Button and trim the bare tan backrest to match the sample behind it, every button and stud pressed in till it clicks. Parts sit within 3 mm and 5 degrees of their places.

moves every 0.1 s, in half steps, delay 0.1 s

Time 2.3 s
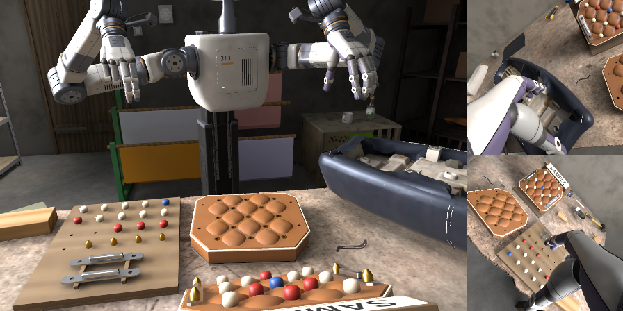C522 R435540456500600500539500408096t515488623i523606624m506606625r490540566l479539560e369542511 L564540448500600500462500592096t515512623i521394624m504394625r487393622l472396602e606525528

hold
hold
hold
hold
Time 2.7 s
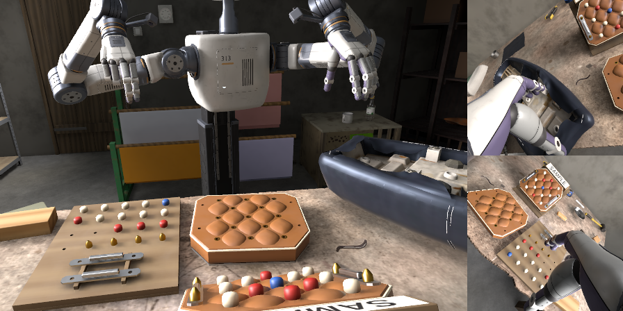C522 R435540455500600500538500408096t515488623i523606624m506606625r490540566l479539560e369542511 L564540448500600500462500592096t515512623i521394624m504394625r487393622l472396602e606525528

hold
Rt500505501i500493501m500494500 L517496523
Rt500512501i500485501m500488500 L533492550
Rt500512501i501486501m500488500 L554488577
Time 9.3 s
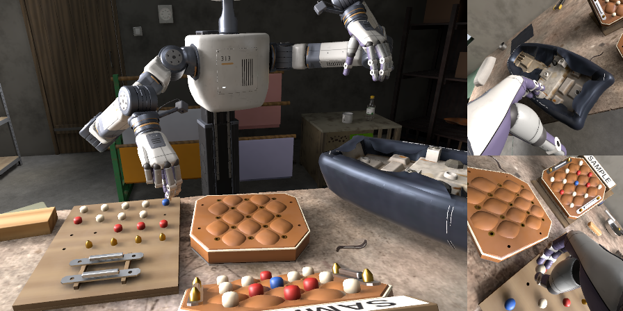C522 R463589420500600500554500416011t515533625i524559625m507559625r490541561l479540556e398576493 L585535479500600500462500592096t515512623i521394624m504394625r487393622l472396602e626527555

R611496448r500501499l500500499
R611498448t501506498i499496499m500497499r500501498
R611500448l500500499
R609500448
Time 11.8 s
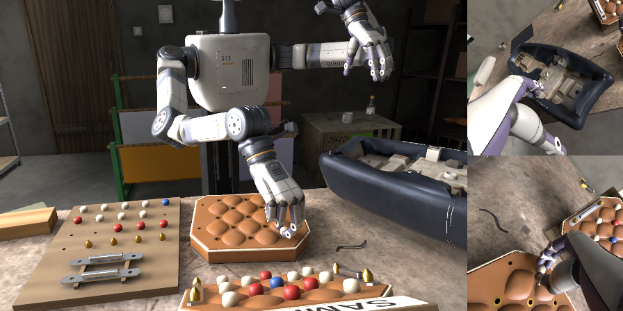C522 R523597391500600500554500416011t515533624i524559625m507559625r490542560l479540554e457568471 L586535479500600500462500592096t515512623i521394624m504394625r487393622l472396602e626527555

Rt502507498r500500499
hold
hold
Rt501503500i499498500m500499500
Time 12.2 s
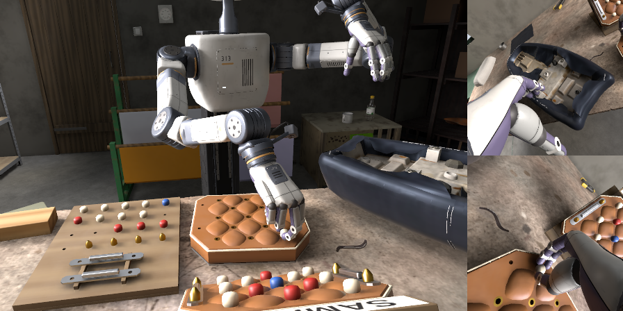C522 R523598391500600500554500416011t516533624i524559626m507559625r490542559l479540554e457568472 L586535479500600500462500592096t515512623i521394624m504394625r487393622l472396602e626527555

R500498500t499500500i500499500m500499500r500500501
R500496500t499498500i500502500m500502500
R500494500t500496500i500504500m500504500
R500488500t500493500i500509500m500509500r500500501l500500502
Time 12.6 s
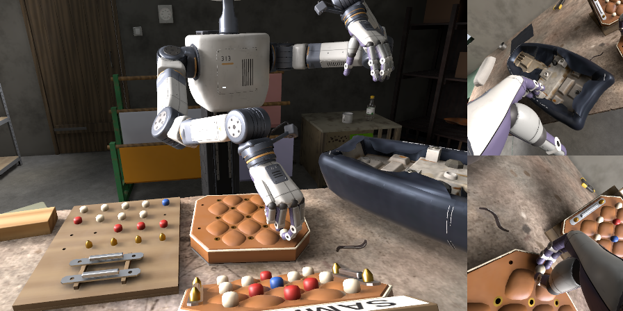C522 R523598391500600500554500416013t516531625i524560626m507559625r490541560l479540554e457568472 L586535479500600500462500592096t515512623i521394624m504394625r487393622l472396602e626527555

R498478502t500495500r500499503l500499504
R486462505r500498503
R467448510i500501500m500501500r500498503l500499503
R433452518r500500502
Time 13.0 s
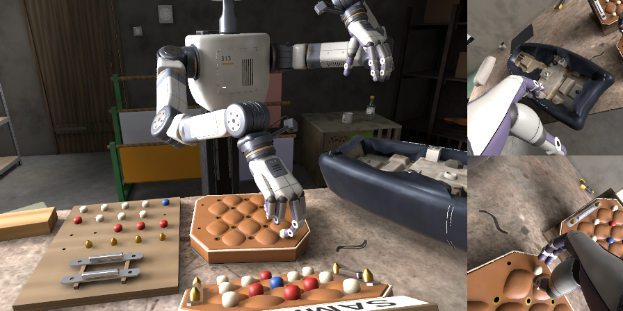C522 R523594392500600500554500416027t515526625i524568626m507568625r491540562l479539557e456567471 L586535479500600500462500592096t515512623i521394624m504394625r487393622l472396602e626527555

R404466527r500500502l500500502
R386484532
R382494534r499500502
R384500534
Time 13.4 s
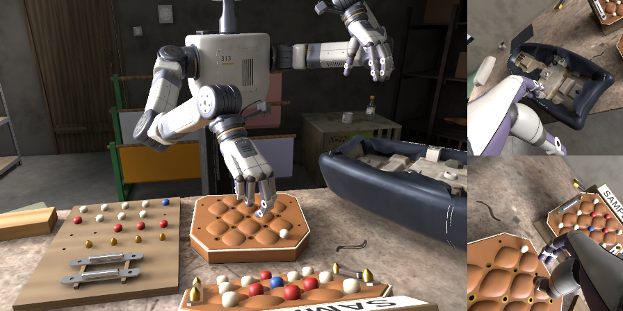C522 R506586396500600499553499416027t515525624i524568626m507568625r491540565l478539559e441570472 L586535479500600500462500592096t515512623i521394624m504394625r487393622l472396602e626527555

R384502534
R384504534
R382508536
R386512534
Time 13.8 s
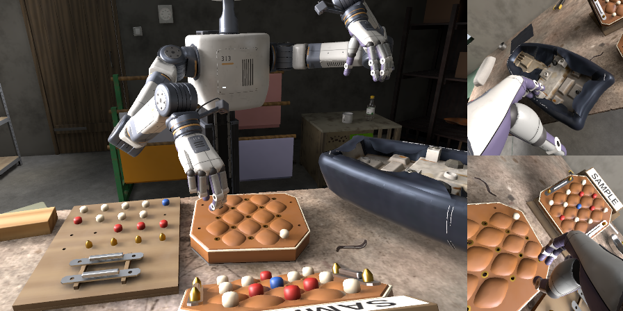C522 R483587403500600500554500416027t515525624i524568626m507568625r490540566l478539560e421575479 L586535479500600500462500592096t515512623i521394624m504394625r487393622l472396602e626527555

R390518532
R410522527
R435520518
R465512510
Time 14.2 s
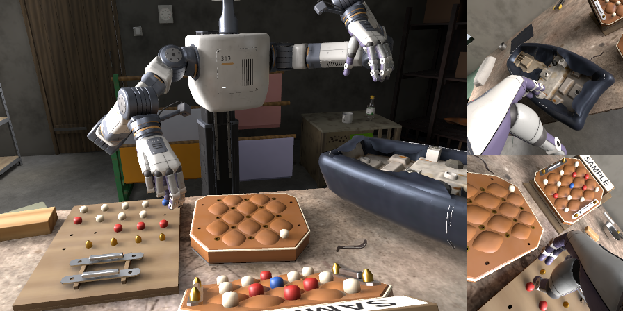C522 R462590410500600500554500416027t515525624i524568626m507568625r490540566l478539560e403576488 L586535479500600500462500592096t515512623i521394624m504394625r487393622l472396602e626527555

hold
hold
hold
hold
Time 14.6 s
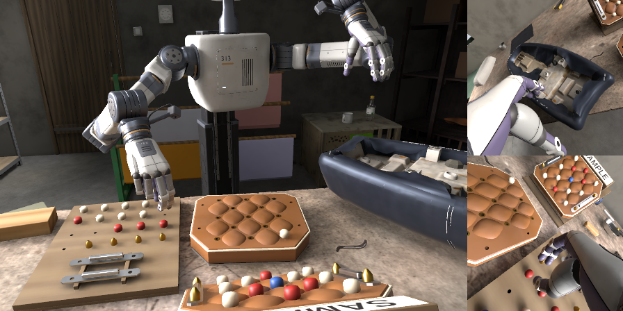C522 R458591411500600500554500416027t515525624i524568626m507568625r490540566l478539560e400576491 L586535479500600500462500592096t515512623i521394624m504394625r487393622l472396602e626527555

R500526500
R502548500
R502560500
R502548498
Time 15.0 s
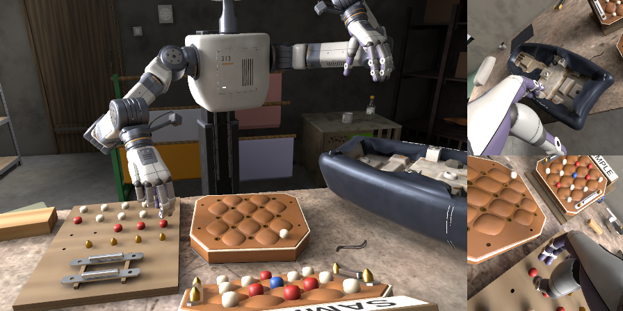C522 R458597411500600500554500416027t515525624i524568626m507568625r490540566l478539560e399578492 L586535479500600500462500592096t515512623i521394624m504394625r487393622l472396602e626527555

R500536500
R500524500
hold
hold
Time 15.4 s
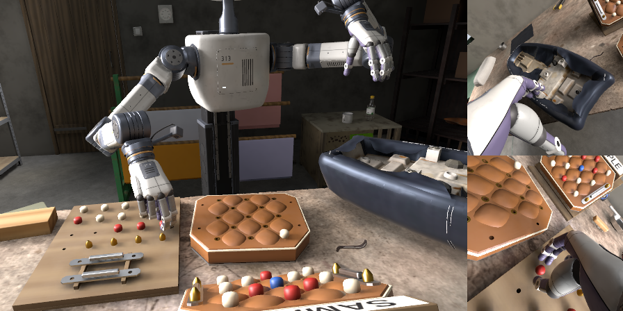C522 R458604411500600500554500416027t515525624i524568626m507568625r490540566l478539560e400580495 L586535479500600500462500592096t515512623i521394624m504394625r487393622l472396602e626527555

R500500500
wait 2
Rt500505500i500493500m500495500
hold
Rt500505500i499493499m500495500
Rt499505500i499493499m500495500
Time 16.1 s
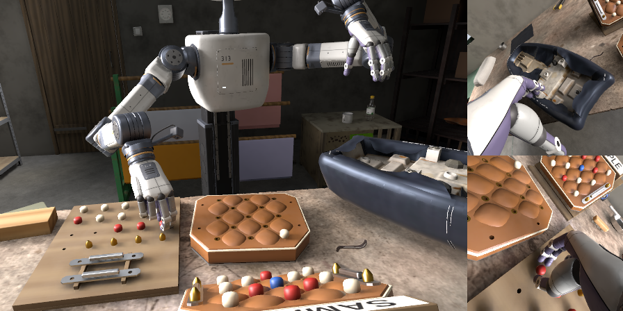C522 R458604411500600500554500416020t516529625i524563626m507564625r490540566l478539560e400580495 L586535479500600500462500592096t515512623i521394624m504394625r487393622l472396602e626527555

Rt499504500i500494500m500495500
Rt500505500i500495500m500495500
Rt500502499i500499499m499499499
Rt501507498i499498499m499498499r500501498l501500499
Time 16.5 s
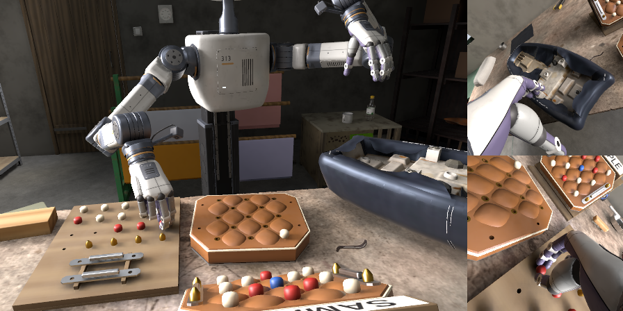C522 R458604411500600500554500416012t515531625i524557626m507560626r490540566l478539560e400580495 L586535479500600500462500592096t515512623i521394624m504394625r487393622l472396602e626527555

R500496500i499498499r500500497l501500497
R500488500t501507498i499497499m500497499
R500472500i499496498r500500497l500500497
R502456498r500500497
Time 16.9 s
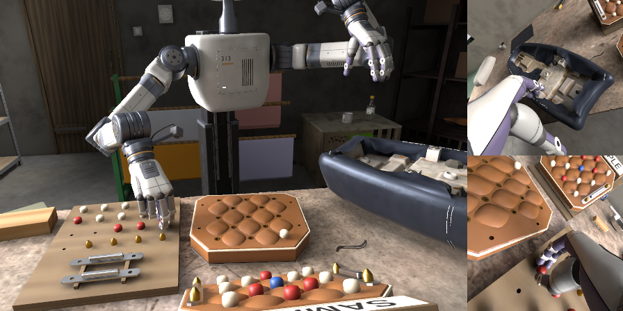C522 R458603411500600500554500416011t515533624i524558626m506560626r490540563l479539557e400580494 L586535479500600500462500592096t515512623i521394624m504394625r487393622l472396602e626527555

R514440493l500500498
R535430486
R559436477r500501499l500501498
R580458466
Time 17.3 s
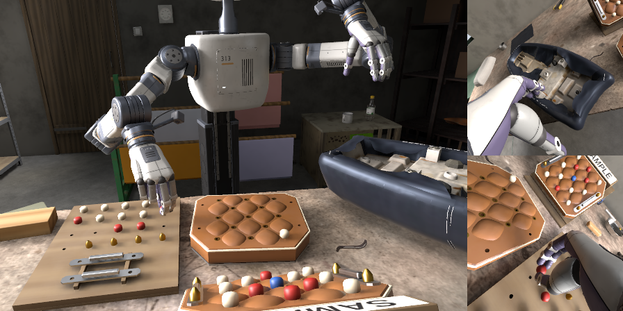C522 R461592409500600500554500416011t515533624i524558625m506560626r490540561l478539555e402577490 L585535479500600500462500592096t515512623i521394624m504394625r487393622l472396602e626527555

R594482461
R598496459r500501499
R600500459
R600504459
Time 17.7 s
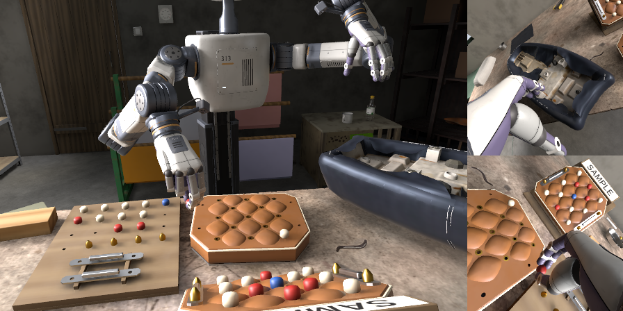C522 R478587402500600501554501416011t515533624i524558625m506560626r490541560l478540554e418574479 L586535479500600500462500592096t515512623i521394624m504394625r487393622l472396602e626527555

R596508461
R594516463
R582520466
R564520473
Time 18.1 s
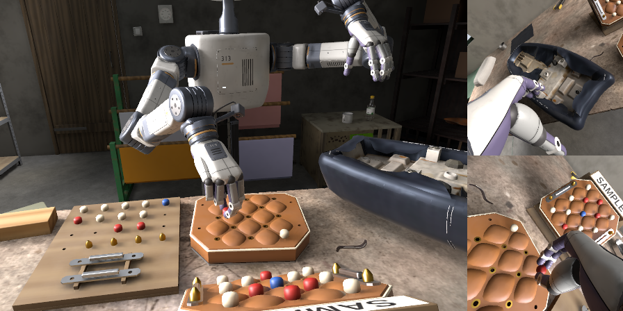C522 R497588395500600501554501416011t515533624i524558625m506560626r490541559l478540553e435571473 L586535479500600500462500592096t515512623i521394624m504394625r487393622l472396602e626527555

R539514484
R516508493
hold
hold
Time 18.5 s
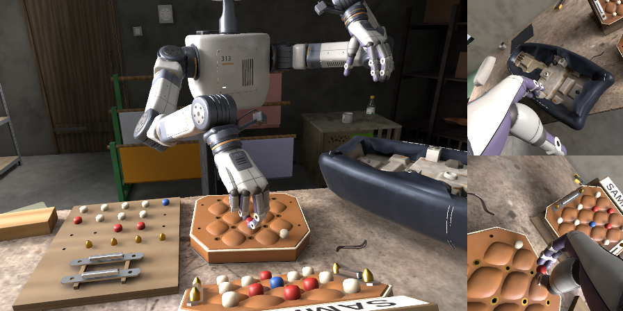C522 R507591391500600501554501416011t515533624i524558625m506560626r490541559l478540553e444569471 L586535479500600500462500592096t515512623i521394624m504394625r487393622l472396602e626527555

hold
R500512500
R500522502
R500528502
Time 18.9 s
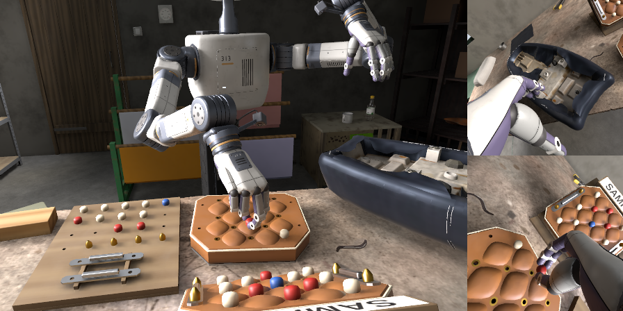C522 R506592391500600500554500416011t515533624i524558625m506560626r490541559l478540553e444569471 L586535479500600500462500592096t515512623i521394624m504394625r487393622l472396602e626527555

R500522500t500506498i500497499m500496498
R500518500
R500514500
R500514500
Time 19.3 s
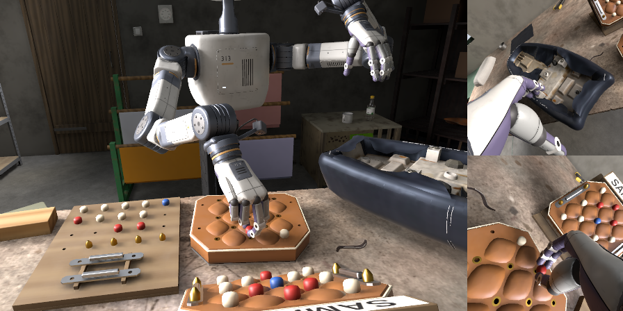C522 R506596391500600500554500416011t515532624i524558625m506559625r490541559l478540553e444571472 L586535479500600500462500592096t515512623i521394624m504394625r487393622l472396602e626527555

R500512500
hold
hold
hold
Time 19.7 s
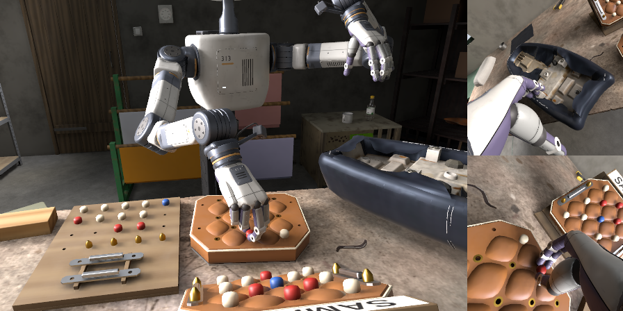C522 R506598391500600500554500416011t515532624i524558625m506559625r490541559l478540553e444572473 L586535479500600500462500592096t515512623i521394624m504394625r487393622l472396602e626527555

Rt500505499i499498500m500498499
Rt500502500i500499500m500499500
R500498500t500499500i500501500m500501500
R500494500t500497500i500503500m500503500
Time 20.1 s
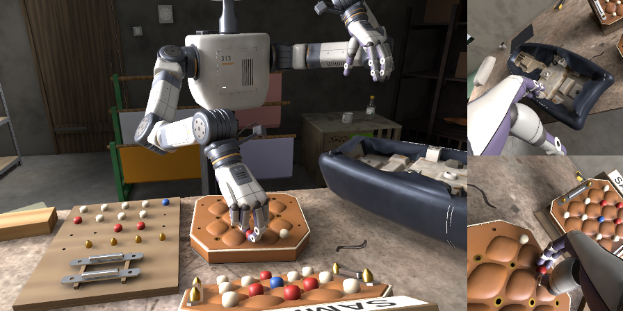C522 R506598391500600500554500416012t515532624i524558625m506560625r490541559l478540553e444572473 L586535479500600500462500592096t515512623i521394624m504394625r487393622l472396602e626527555

R500486500t500495500i500505500m500505500
R498478502t500493500i500509500m500508500r500500502l500499502
R486460507t500496500i500507500m500505500r500499505l501499504
R467448516t500499500
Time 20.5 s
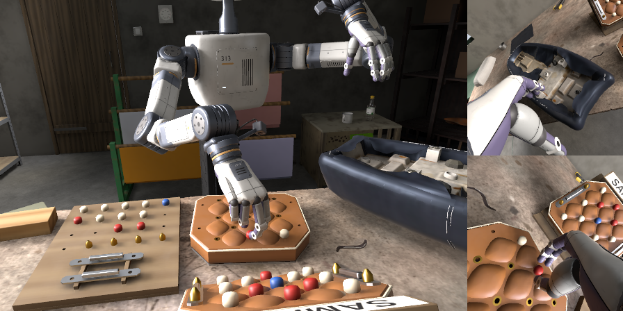C522 R506595391500600500554500416025t515526624i524565625m506567625r490541560l478540555e444572473 L586535479500600500462500592096t515512623i521394624m504394625r487393622l472396602e626527555

R436450529r500499504l501500504
R410466543r500500502l500500502e411510517
R391484552r500500502l500500502
R389494554
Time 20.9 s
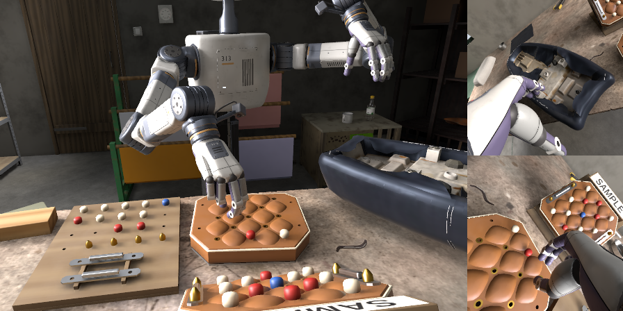C522 R493587397500600499553499416027t515526624i524568625m506568625r490540565l479539559e433572474 L586535479500600500462500592096t515512623i521394624m504394625r487393622l472396602e626527555

R389502554
R389502554
R389504554
R389506554
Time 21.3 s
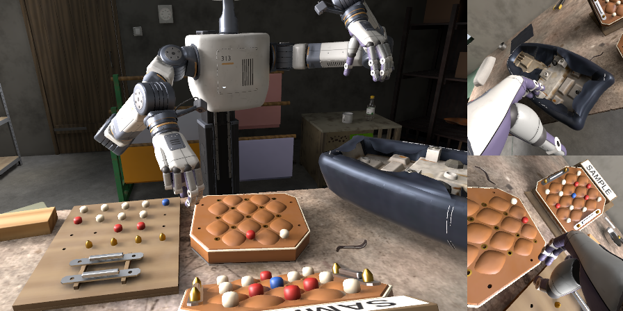C522 R471587408500600499554499416027t515526624i524568625m506568625r490540566l479539560e412575483 L586535479500600500462500592096t515512623i521394624m504394625r487393622l472396602e626527555

R389514552
R395520548
R414522539
R438520529
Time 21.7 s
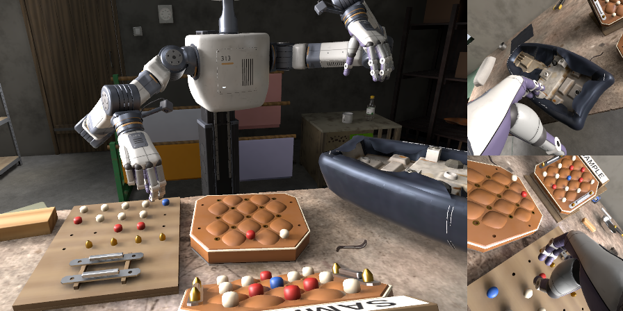C522 R450589418500600500554500416027t515526624i524568625m506568625r490540566l479539560e392574496 L586535479500600500462500592096t515512623i521394624m504394625r487393622l472396602e626527555

R467514516
hold
R500500500
hold
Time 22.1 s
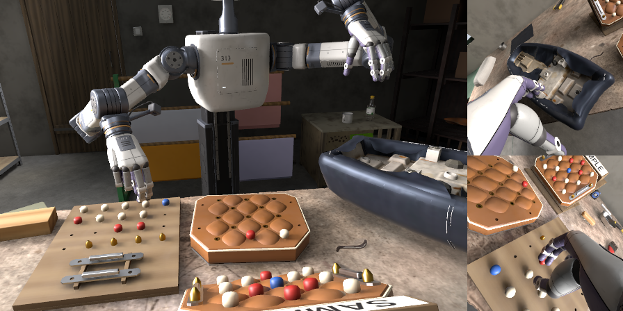C522 R444592421500600500554500416027t515526624i524568625m506568625r490540566l479539560e385572503 L586535479500600500462500592096t515512623i521394624m504394625r487393622l472396602e626527555

hold
R500524502
R500548502
R500558502
R500548500
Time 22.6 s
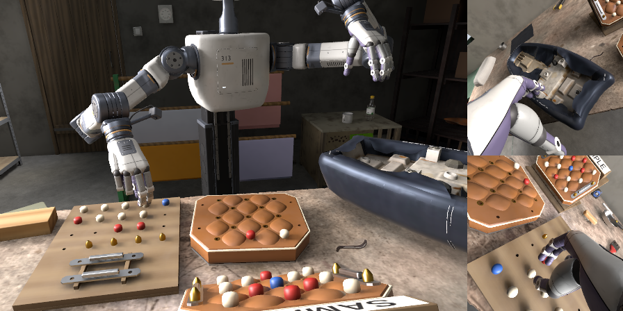C522 R444596421500600500554500416027t515526624i524568625m506568625r490540566l479539560e385574504 L586535479500600500462500592096t515512623i521394624m504394625r487393622l472396602e626527555

R500536500
R500524500
R500512500
hold
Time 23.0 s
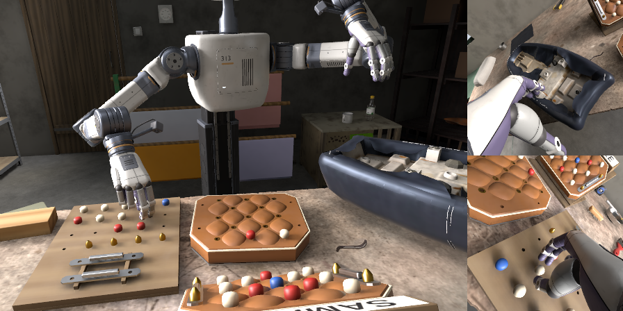C522 R444603421500600500554500416027t515526624i524568625m506568625r490540566l479539560e385576507 L586535479500600500462500592096t515512623i521394624m504394625r487393622l472396602e626527555

R500500500
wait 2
Rt500505500i500495500m500495500
hold
Rt500505500i500495500m500495500
